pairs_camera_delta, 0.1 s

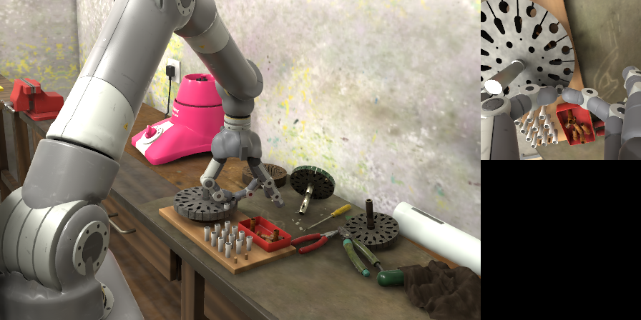R -15 91 1307, -5 93 35, 96 -5 27, 5, tips 0 -17 158, 30 98 176, 0 12 160, -30 103 173. Camera 611, 5 -93 -35

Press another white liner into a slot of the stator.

position x=+0 y=-8 z=-20 rotation rx=-0.1 ry=+1.9 rz=+0.7 grip=+9 thumb thumb_x=+0 thumb_y=-5 thumb_z=+0 index index_x=+0 index_y=+6 index_z=-3 middle middle_x=+0 middle_y=+6 middle_z=+0 ring ring_x=+0 ring_y=+5 ring_z=-3
